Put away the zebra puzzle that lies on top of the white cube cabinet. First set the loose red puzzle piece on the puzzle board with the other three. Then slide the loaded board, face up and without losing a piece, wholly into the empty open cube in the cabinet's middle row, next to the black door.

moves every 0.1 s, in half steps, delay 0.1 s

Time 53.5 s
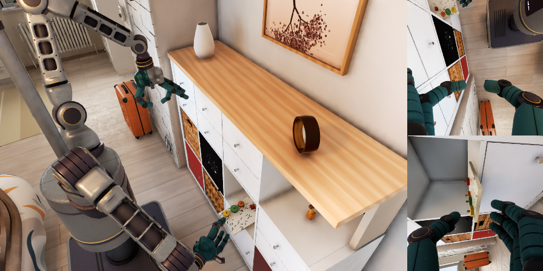C539 R498856466556519581488598486089t500440732i537558735m500558735r463558734e458735364 L420702570506600502405506470044t500537708i537336707m500465711r463336707e323556547

R498462517490530510500t500485500i500514500m500514500r500514500
R508460527490530510500
R512460528490530510500
R512460528493530511500
R510464525492530509500
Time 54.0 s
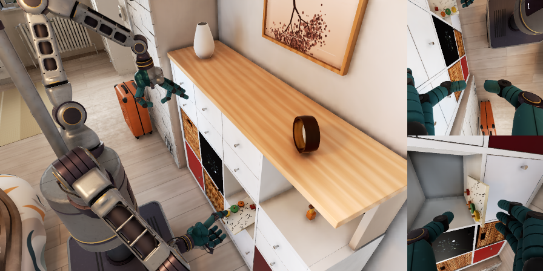C539 R500848469574533559473594480123t500423732i537575735m500575735r463575734e454731354 L420702570506600502405506470044t500537708i537336707m500465711r463336707e323556547

R509468524493526508500t500499500
R508476519494520505500
R507482512497514502500
hold
hold
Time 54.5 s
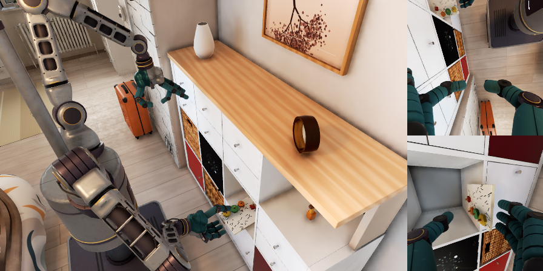C539 R502843473581541542464591480124t500423732i537575735m500575735r463575734e454733356 L420702570506600502405506470044t500537708i537336707m500465711r463336707e323556547

hold
R500498500502500499500
hold
R502496503
R509494505
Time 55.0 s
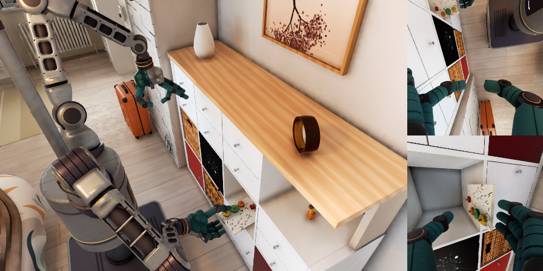C539 R502843474581541542464591481124t500423732i537575735m500575735r463575734e454734357 L420702571506600502405506470044t500537708i537336707m500465711r463336707e323555547

R520494512
R532496518
R544496526
R551494531
R553492532
